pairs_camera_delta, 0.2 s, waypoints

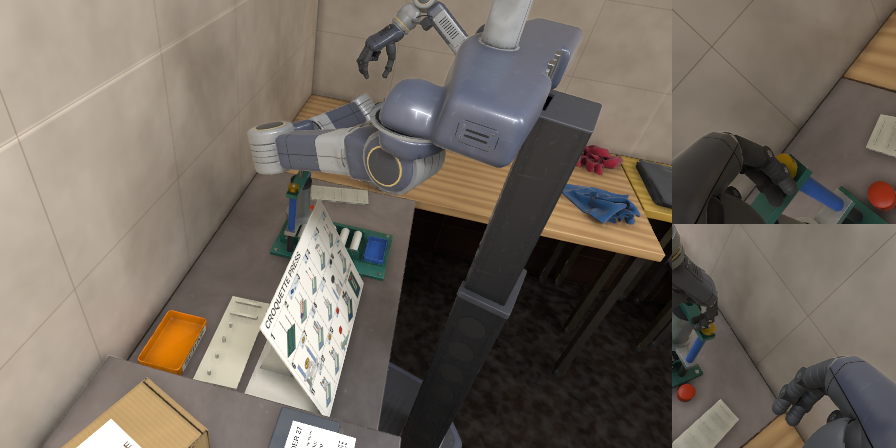R 117 -444 1358, -11 77 63, -97 7 -25, 42, tips 15 18 125, 24 76 125, 7 75 125, -10 41 66, -22 39 59. L -41 -169 1303, -10 77 63, 83 42 -37, 37, tips 15 -19 124, 24 -73 125, 7 -70 124, -10 -40 66, -22 -39 60. Base. Camera 1744, 10 -77 -63

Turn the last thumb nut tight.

R: position x=-2 y=+0 z=-1 rotation rx=+0.0 ry=+0.1 rz=-0.1 grip=+1 thumb thumb_x=+0 thumb_y=+0 thumb_z=+0 index index_x=+0 index_y=+0 index_z=+1 middle middle_x=+0 middle_y=+0 middle_z=+0 ring ring_x=+0 ring_y=+0 ring_z=+0 little little_x=+0 little_y=+0 little_z=+0 | L: position x=-23 y=+4 z=-6 rotation rx=-0.2 ry=-0.2 rz=-0.3 grip=+2 thumb thumb_x=+0 thumb_y=+0 thumb_z=+0 index index_x=+0 index_y=-1 index_z=+0 middle middle_x=-1 middle_y=-3 middle_z=+1 ring ring_x=+0 ring_y=+0 ring_z=+0 little little_x=+0 little_y=+0 little_z=+0 | base forward=+0 left=+0 turn_left=+0.0
